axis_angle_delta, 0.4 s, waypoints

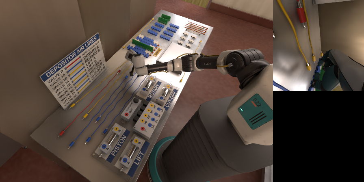R 289 -722 888, -53 -54 -66, 71 -71 0, 12, tips 18 28 106, 18 66 108, 6 44 74, -10 40 66, -21 39 60. Base. Camera 548 118 1688, -20 -55 -81, -96 25 7

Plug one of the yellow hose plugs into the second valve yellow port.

position: 1.0 0.6 -3.5; rotation: -0.01 0.29 0.96 1.2; gripper: 1.1; thumb: 0.0 0.0 0.1; index: -0.1 0.0 0.0; middle: 0.0 0.0 0.1; ring: 0.0 0.0 0.0; little: 0.0 0.0 0.0
base: 0.0 0.0 0.0
